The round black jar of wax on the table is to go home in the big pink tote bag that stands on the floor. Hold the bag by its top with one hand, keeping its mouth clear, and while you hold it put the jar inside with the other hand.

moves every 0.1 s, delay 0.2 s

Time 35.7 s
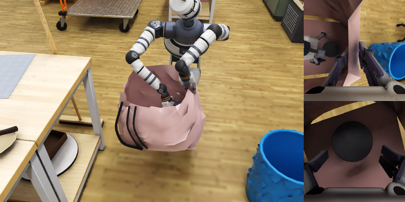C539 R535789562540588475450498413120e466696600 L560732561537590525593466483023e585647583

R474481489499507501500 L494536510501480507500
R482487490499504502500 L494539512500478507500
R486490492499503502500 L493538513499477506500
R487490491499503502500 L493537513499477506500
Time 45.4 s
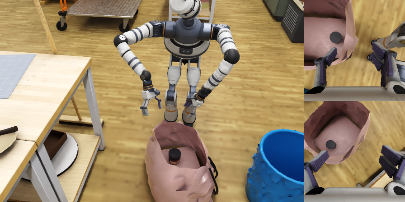C539 R500762544520588458431482430120e450675610 L562794582459590514488480597087e613680571

done
